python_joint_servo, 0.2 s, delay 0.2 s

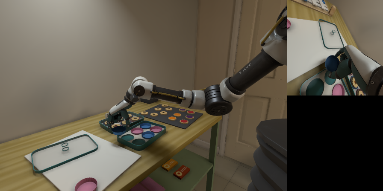R joints 15 39 89 37 -67 1, 509 -464 83, 0 0 -100, 100 -3 0, 41, tips 16 8 125, 15 83 126, 6 43 68, -10 42 61, -22 40 55. Torso joints 430. Base. Camera 384 191 411, 1 -97 -26, -100 0 -3
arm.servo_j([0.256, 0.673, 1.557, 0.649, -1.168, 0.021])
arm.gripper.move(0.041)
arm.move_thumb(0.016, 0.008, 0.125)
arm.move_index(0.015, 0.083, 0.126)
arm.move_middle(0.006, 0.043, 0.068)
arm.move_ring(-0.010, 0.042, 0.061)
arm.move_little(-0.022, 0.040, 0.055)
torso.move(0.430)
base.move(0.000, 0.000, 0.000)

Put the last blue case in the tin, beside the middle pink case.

arm.servo_j([0.159, 0.821, 1.483, 0.932, -1.031, -0.198])
arm.gripper.move(0.026)
arm.move_thumb(0.016, 0.012, 0.125)
arm.move_index(0.016, 0.080, 0.126)
arm.move_ring(-0.011, 0.042, 0.060)
